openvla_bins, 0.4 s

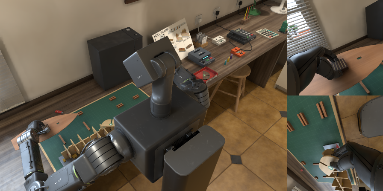R -152 166 1330, -92 -11 37, 15 79 60, 0, tips 13 32 104, 19 45 105, 5 44 105, -8 34 48, -18 35 44. L -525 176 1227, 16 32 93, 59 72 -35, 28, tips 13 -18 105, 21 -59 105, 6 -60 105, -8 -36 47, -18 -35 42. Base. Camera 1135, 0 -73 -68

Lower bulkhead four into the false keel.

118 112 102 97 121 144 0 128 128 128 128 128 128 128 128 128 128 129 127 128 129 127 128 128 128 128 128 128 43 128 126 127 128 129 128 128 129 128 128 128 128 128 128 128 128 128 128
